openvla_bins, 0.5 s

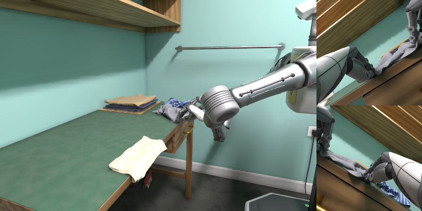R 193 28 1298, -78 51 36, -56 -83 -4, 0, tips 18 48 135, 26 57 137, 8 55 135, -12 51 131. L 119 70 1136, -72 47 51, 52 85 -6, 0, tips 17 -43 133, 26 -54 136, 6 -48 134, -11 -51 131. Base. Camera 1171, -1 -97 -25

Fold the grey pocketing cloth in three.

126 120 127 127 129 122 0 128 128 128 128 128 128 128 128 128 128 128 128 127 120 126 125 129 123 0 128 128 128 128 128 128 128 128 128 128 128 128 128 128 128
